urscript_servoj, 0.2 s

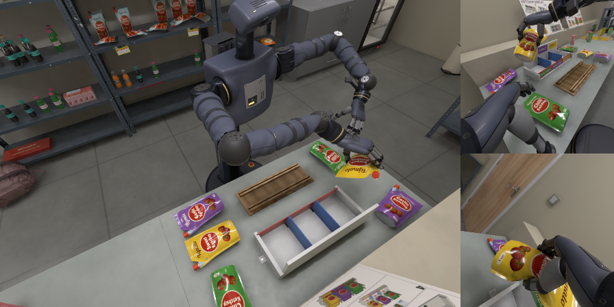R joints 99 24 -99 105 34 -60 71, 611 33 1045, 46 5 -89, 78 47 43, 54, tips 20 12 125, 21 82 125, 4 79 126, -11 83 122, -28 99 105. L joints 103 82 -114 113 131 -46 -20, 423 249 960, -28 -45 -85, -78 62 -7, 96, tips 16 19 119, 21 -113 120, 4 -114 121, -12 -114 117, -28 -111 97. Torso joints 664. Base. Camera 697 -599 1658, -53 40 -75, 65 76 -5
servoj([1.7365, 0.4126, -1.7273, 1.8367, 0.5955, -1.0390, 1.2381]) # right
rq_move(112) # right
set_thumb([0.020, 0.012, 0.125]) # right
set_index([0.021, 0.082, 0.125]) # right
set_middle([0.004, 0.079, 0.126]) # right
set_ring([-0.011, 0.083, 0.122]) # right
set_little([-0.028, 0.099, 0.105]) # right
servoj([1.8029, 1.4367, -1.9945, 1.9799, 2.2942, -0.7979, -0.3535]) # left
rq_move(0) # left
set_thumb([0.016, 0.019, 0.119]) # left
set_index([0.021, -0.113, 0.120]) # left
set_middle([0.004, -0.114, 0.121]) # left
set_ring([-0.012, -0.114, 0.117]) # left
set_little([-0.028, -0.111, 0.097]) # left
set_torso([0.664])
set_base([0.000, 0.000, 0.0000])

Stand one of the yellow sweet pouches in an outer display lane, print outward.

servoj([1.7382, 0.4136, -1.7257, 1.8383, 0.5988, -1.0405, 1.2381]) # right
rq_move(151) # right
set_thumb([0.020, 0.020, 0.125]) # right
set_index([0.021, 0.078, 0.125]) # right
set_middle([0.004, 0.078, 0.125]) # right
set_ring([-0.011, 0.082, 0.122]) # right
set_little([-0.028, 0.100, 0.105]) # right
servoj([1.8032, 1.4374, -1.9947, 1.9817, 2.2928, -0.7972, -0.3522]) # left
set_base([0.000, 0.000, -0.0039])
